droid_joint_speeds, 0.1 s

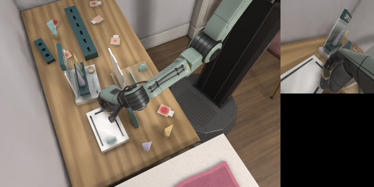R joints 2 24 71 -38 -88 90, 671 -152 50, 13 -2 -99, -2 -100 2, 45, tips 19 24 148, 31 88 150, 8 88 149, -13 49 79. Torso joints 717. Base. Camera 852 240 934, -33 -35 -88, -74 68 0

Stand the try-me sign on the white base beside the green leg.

[0.00, 0.00, 0.13, 0.00, -0.10, -0.08, 0.60, 0.000, 0.000, 0.000, 0.000, 0.000, 0.000, 0.000, 0.000, 0.000, 0.000, 0.000, 0.000, 0.000, 0.000, 0.000, 0.00]
